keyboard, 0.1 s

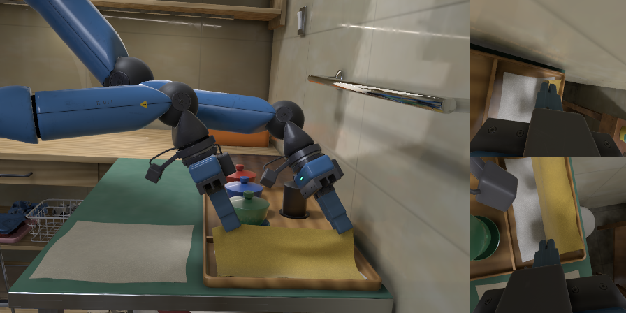R 10 278 728, 46 88 -6, 7 -11 -99, 2. L 210 281 749, 48 77 -41, 6 -50 -86, 2. Base. Camera 1159, 1 22 98, 100 -6 0

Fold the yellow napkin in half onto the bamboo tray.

R> f4 w5 x2 L> f4 w4 x2
